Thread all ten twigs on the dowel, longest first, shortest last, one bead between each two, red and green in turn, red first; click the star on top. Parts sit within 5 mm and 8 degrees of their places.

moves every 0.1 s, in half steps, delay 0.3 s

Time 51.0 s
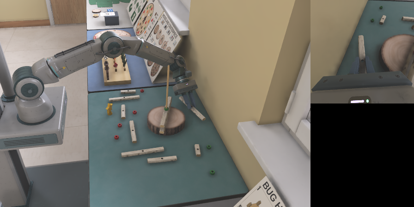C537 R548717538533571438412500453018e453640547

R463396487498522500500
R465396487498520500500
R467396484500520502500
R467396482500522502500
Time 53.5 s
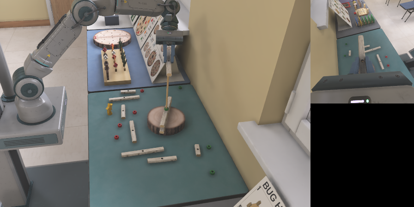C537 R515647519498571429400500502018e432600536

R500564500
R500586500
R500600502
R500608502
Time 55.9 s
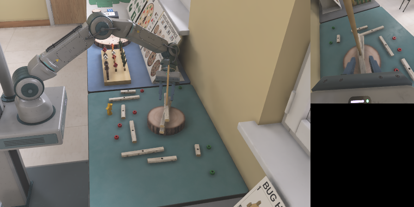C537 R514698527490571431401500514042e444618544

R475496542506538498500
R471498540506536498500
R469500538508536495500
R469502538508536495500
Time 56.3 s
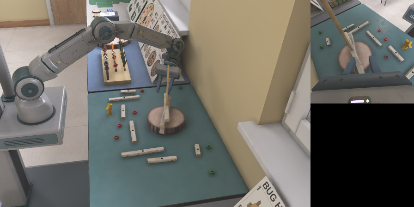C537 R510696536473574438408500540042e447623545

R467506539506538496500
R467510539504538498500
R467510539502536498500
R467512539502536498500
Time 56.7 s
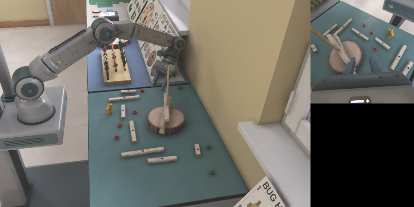C537 R504696545461578451422500562042e447624545

R469514538502538500500
R469514538500538500500
R471518538500536502500
R471518540498536504500
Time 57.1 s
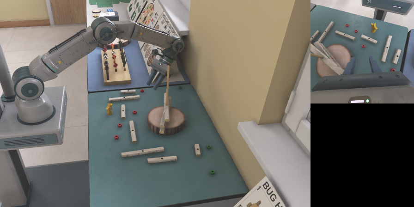C537 R496699553451579464442501581042e447624546

R475518540498536506500
R477520540498536506500
R479520540498536506500
R481522542501538508500
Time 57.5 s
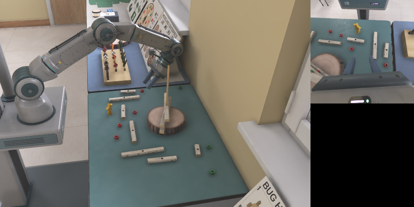C537 R490702561441578478466501594042e447625546

R485522543501538508500
R489522543501536508500
R493524543500536506500
R497528542500536504500
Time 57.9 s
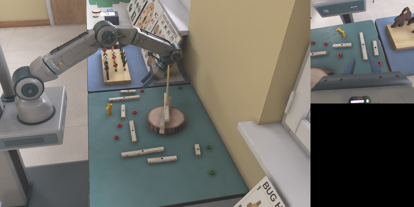C537 R486707570433574495492500600042e449628546

R499526538502534504500
R503526536502528502500
R504530530500520500500
R504532524500512500500
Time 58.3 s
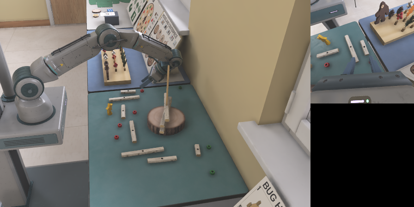C537 R485712579431571512518501598042e450631546

R503524514502506500500
R500514506
hold
hold
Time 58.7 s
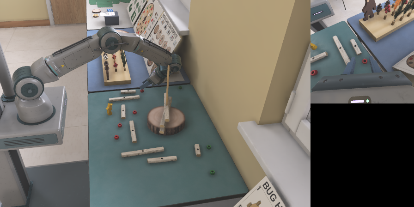C537 R486718585433571521531500595042e452635546

hold
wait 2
R496510502
R492522507
R491532509
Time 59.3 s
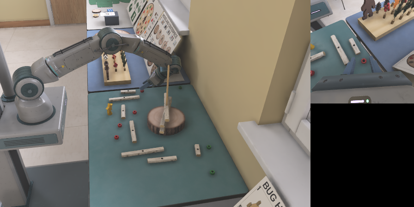C537 R486719586433571522531500595042e452636546

R493532509500500500492
R496524504
R498512500
hold
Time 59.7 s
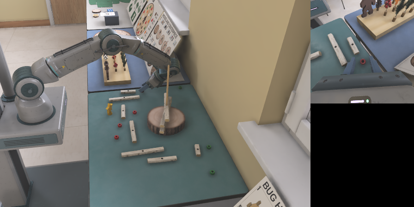C537 R484724587433571522531500595042e452637547

R500500500
R500500500500500500479
R500500500
hold
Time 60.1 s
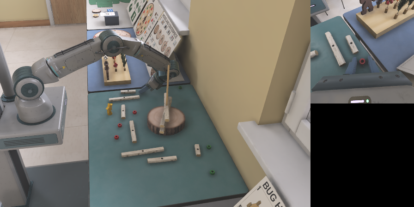C537 R484726587433571522531500595034e453639547

hold
R500500500500500500491
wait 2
R500480498
R500458498500504500500
R500434494500512498500
R499422490500522500500
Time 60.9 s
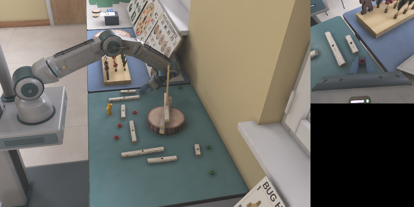C537 R484727587433571522531500595019e453639548

R501408484500530500500e470420474
R504404480500536500500
R508402475500538500500
R514402467500538500500
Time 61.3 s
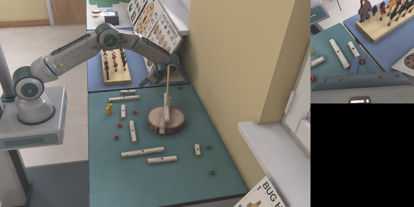C537 R484714586435571528539500592019e450629544

R519406462498538500500
R523410458498538500500
R527414454500538500500
R530418450500540500500
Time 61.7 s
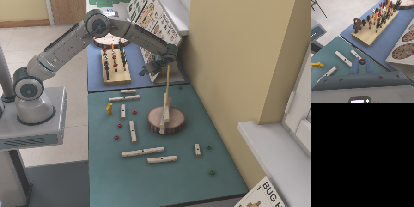C537 R486694581445571544562500578019e442611537

R534422445500540500500
R536424443500538500500
R537428439500538500500
R539432435502538500500
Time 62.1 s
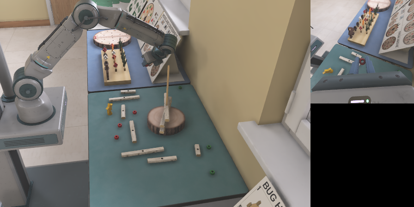C537 R491675571460572557582500557019e434600528

R541436429502540500500
R541442427502540500500
R540446423500538500500
R540452421500538500500
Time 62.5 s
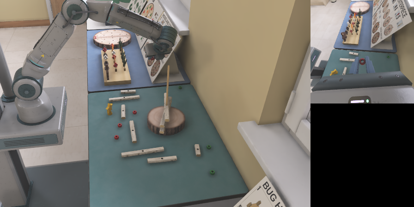C537 R499660558478571566595500532019e428593521

R538460417500538500500
R536466419500536500500
R532478421500528500500
R527490430500520500500e509504485
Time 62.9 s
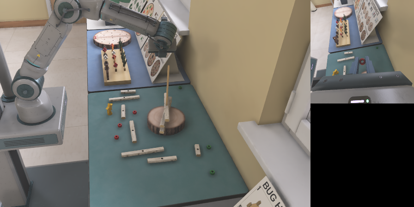C537 R508648542497571570600500504019e424590515

R518506450500512500500
R510516473
R505518490
R502510498
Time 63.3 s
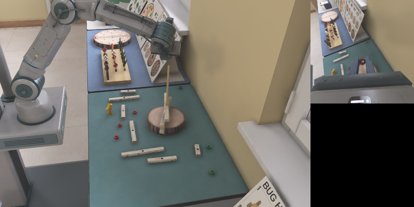C537 R515643525512571570598500482019e424590510

R500504502
hold
hold
hold
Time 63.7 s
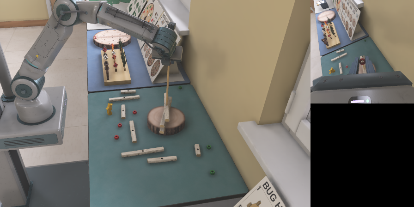C537 R516646522514571569598500480019e426591509

hold
R500508500
R500514500
R500520500
R500522500
R500538500
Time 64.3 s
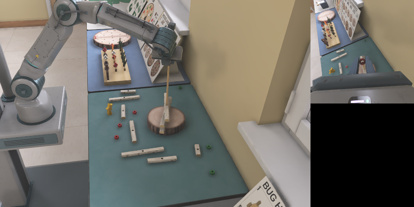C537 R516647522513571569598500481019e426591509

R500556500
R500578500
R500592500
R500602500500500498500
